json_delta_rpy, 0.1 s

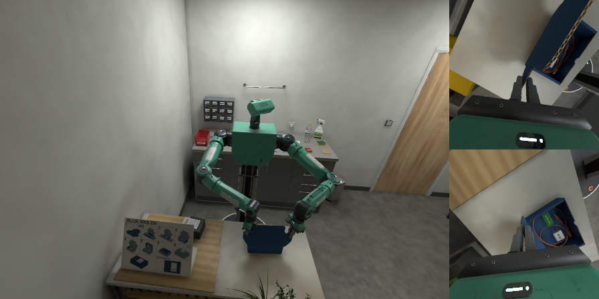R 649 -16 1072, -4 -8 -100, -95 32 1, 6. L 634 245 1070, 8 -19 -98, -91 -40 0, 10. Base. Camera 1514 -89 2122, -87 -8 -49, -10 99 2

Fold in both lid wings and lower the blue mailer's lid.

{"right": {"position": {"x": -4.1, "y": 2.4, "z": 0.3}, "rotation": {"roll": 0.0, "pitch": 0.0, "yaw": -7.4}, "grip": 0.04}, "left": {"position": {"x": -4.4, "y": -3.3, "z": -0.2}, "rotation": {"roll": -0.2, "pitch": -0.1, "yaw": 7.5}, "grip": 0.06}}
